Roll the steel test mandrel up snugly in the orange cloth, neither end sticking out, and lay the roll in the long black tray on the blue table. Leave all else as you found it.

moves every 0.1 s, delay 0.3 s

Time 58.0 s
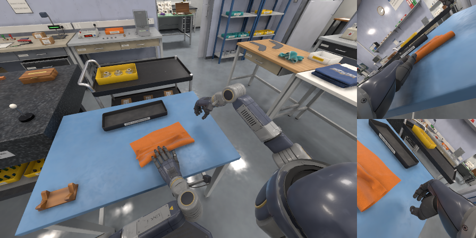C546 R534623377496600503433495574023t515528624i521566625m504566625r487566622l472568609e599600301 L494652317479590538544544422030t555396574i526355595m504347602r483354596l460377585e447634243

L484505526505500502500i500503503r500503504
L481503532506500503500i501503504
L480501534507500503500r499502502
L480499535507500503500i500500501r499500500l500503503
L479498534506500503500t499500501i500500499r500499499
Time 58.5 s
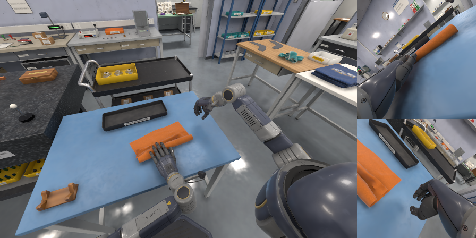C546 R534623377496600503433495574023t515528624i521566625m504566625r487566622l472568609e599600301 L489654326475586545542551425030t555396574i526357597m504346602r483355597l460375582e446634242

L479498534504500502500e493495517
L480498533503500501500t499501503i500498497l500499500
L480498532502499501500t501502503i500497497
L481498531501499501500t501502503
L483497529501500501500t502502502
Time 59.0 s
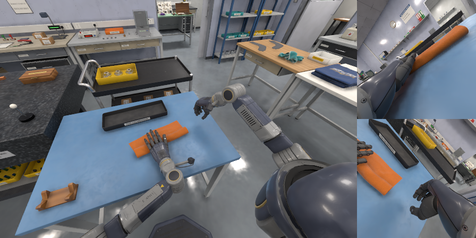C546 R534623377496600504433495574023t515528624i521566625m504566625r487566622l472568609e599600301 L478652345471579554538561431027t554395573i527359600m504346602r482355598l460378585e443632248

L486498522i500499498
L491500515i500500499
L495501507i500501500
L498501502t502501500
L499497500
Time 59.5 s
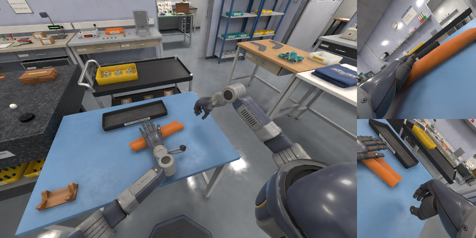C546 R534623377496600504433495574023t515528624i521566625m504566625r487566622l472568609e599600301 L470650361470577556538563433030t555396575i527356596m504346602r482355598l460377585e440628257

L500491497t502500500
L501485494499500500500
L505485486497500499500t499499499
L512491473494500497500t500500499
L517498464491500496500t500500499
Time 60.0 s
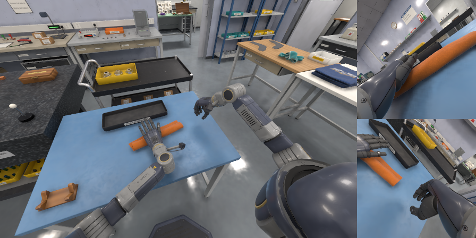C546 R534623377496600503433495574023t515528624i521566625m504566625r487566622l472568609e600600300 L469648361470578555538563432031t557397575i527357597m504346602r482355598l460377585e440628257

L519501461490500495500t499499500e504504489
L518501463491500495500e504503492
L514501469493500496500
L510501478495500497500
L504500489497500499500
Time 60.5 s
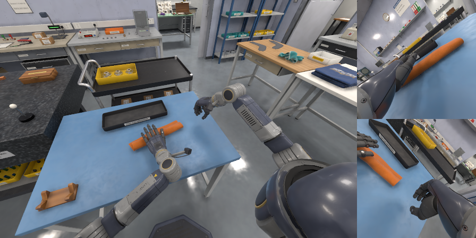C546 R534623377496600504433495574023t515528624i521566625m504566625r487566622l472568609e600600300 L478646344476587544542550424030t556397574i527357597m504346602r482355598l460377585e442631251

hold
hold
hold
L499505498500497500500
L499511497500494500500
L499512498
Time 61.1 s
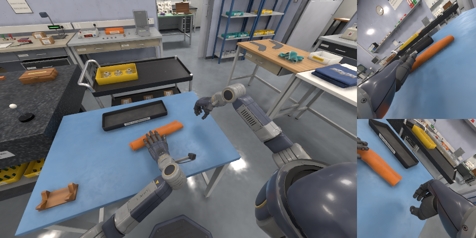C546 R534623377496600503433495574023t515528624i521566625m504566625r487566622l472568609e599600300 L481646337479590538544544421029t555396574i527357597m504346602r482355598l460377585e443632249

L499510499
L499508499
L499507500
L496507505501500500500
L491507512502500501500i500501503m500502502
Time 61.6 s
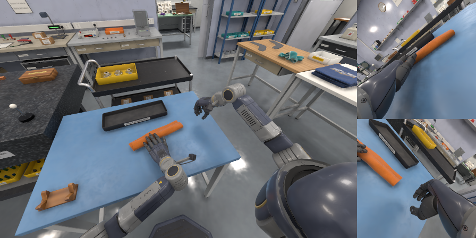C546 R534623377496600503433495574023t515528624i521566625m504566625r487566622l472568609e599600300 L481651336477590537548544424029t555396574i527357596m504346602r482355597l460377585e444632249

L485507521503500502500i500502504r500503503
L481505528505500503500m500502502r500503504
L480503531506500503500r500503504
L479501532506500503500i500502502r500501501l500502501
L479499531505500503500m500499500r500500499e492493516
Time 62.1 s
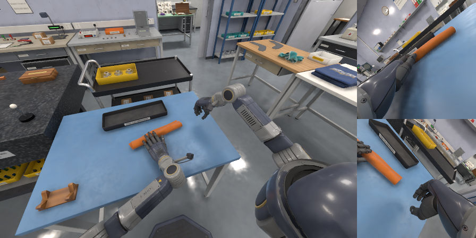C546 R534623377496600504433495574023t515528624i521566625m504566625r487566622l472568609e599600301 L477653342474587541546549426031t555396574i527354594m504346601r482354596l460377585e443632250

L480498529505500502500i500499499r500499498l500501500
L483500524503500501500l500501500
L488500517502500501500m500499498l500501499
L493500509t501501502i500498497l499498495
L497500502l499496493
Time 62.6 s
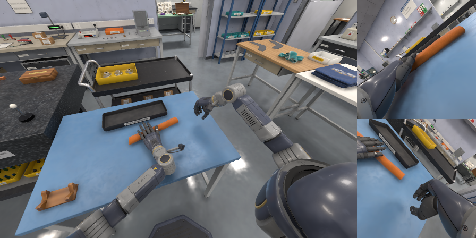C546 R534623377496600504433495574023t515528624i521566625m504566625r487566622l472568609e599600301 L467652359468580551543560432028t555395573i527359600m504346602r482356598l460379587e440628257

L499495499m500499498l499497495
L499489498499500500500t502502502i500499498m500498497l500499500
L496481497498501499500t500501501i500499498
L492476494496501497500t500500499i500498497m500497497
L485473489492502494500t499499499
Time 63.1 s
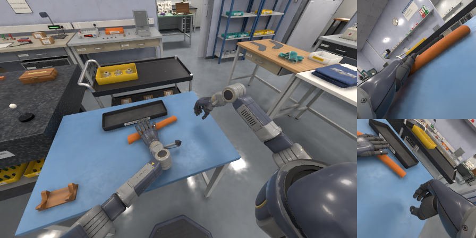C546 R534623377496600504433495574023t515528624i521566625m504566625r487566622l472568609e600600300 L464652364468579552542561433028t556396575i526358599m504348604r482356597l460377583e439627259

L478471485487503491500i501497497m500497496
L475469483486504490500
L475469482486504490500i500497497m500500499e486495503
L475470482485504490500i500498498m500501501e484491510
L476471483485504491500i500499498e485489514
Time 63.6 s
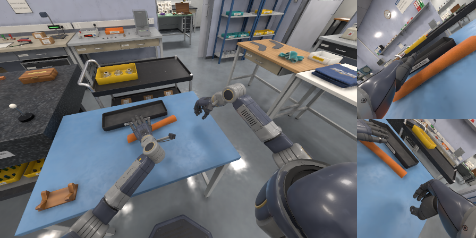C546 R534623377496600503433495574023t515528624i521566625m504566625r487566622l472568609e600600300 L458639360477588542545548425029t556396575i526358599m504346602r482356597l460377585e436628256

L480476485488504492500e487489514
L485481488491503494500i500501501e489490512
L491489493495501496500
L497496497498500499500
L500500499
